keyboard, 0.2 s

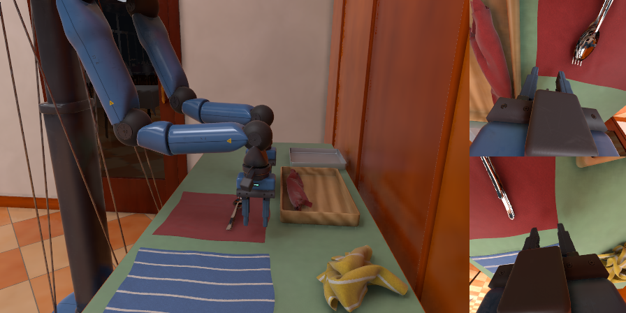R 51 414 798, 0 100 0, 99 0 -13, 39. L 81 412 1041, 0 100 0, -99 0 13, 38. Base. Camera 468, 0 29 96, 100 1 0

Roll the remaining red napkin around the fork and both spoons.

R> f14 s1 L> d2 f15 w2
